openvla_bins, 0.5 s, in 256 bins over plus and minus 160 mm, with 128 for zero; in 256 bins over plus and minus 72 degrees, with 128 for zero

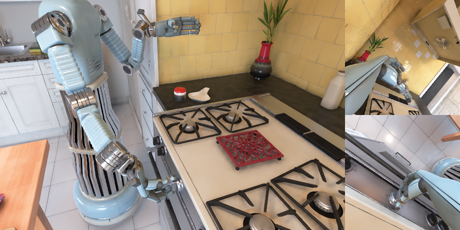R -7 236 712, 94 -8 34, -14 82 56, 52, tips 16 56 128, 25 123 127, 7 127 127, -11 126 123, -28 128 107. L 58 -372 895, 36 58 -73, -92 36 -17, 86, tips 16 -38 127, 25 -140 127, 6 -140 127, -11 -141 123, -27 -144 106. Camera 1428, 0 -85 -53

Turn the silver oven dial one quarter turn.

130 128 129 128 128 128 84 128 134 127 128 120 128 128 118 128 128 119 128 128 119 128 128 128 128 128 128 128 201 128 128 128 128 128 128 128 128 128 128 128 128 128 128 128
